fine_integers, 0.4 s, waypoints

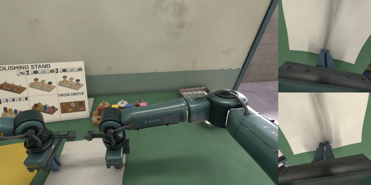R 383 38 14, 1 -1 -100, 100 -4 1, 9. L 394 259 14, 0 0 -100, -100 3 0, 5. Base. Head -6 31. Camera 118 -9 473, 85 -9 -52, -10 -99 0
38299,3839,1360,22603,21695,-10,902,39399,25861,1357,-21890,22527,-8,452,0,0,0,-1008,5493

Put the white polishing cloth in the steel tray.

38334,3661,971,22599,21601,-30,402,39299,25961,956,-21928,22571,99,0,-9,-8,3,-1003,5510
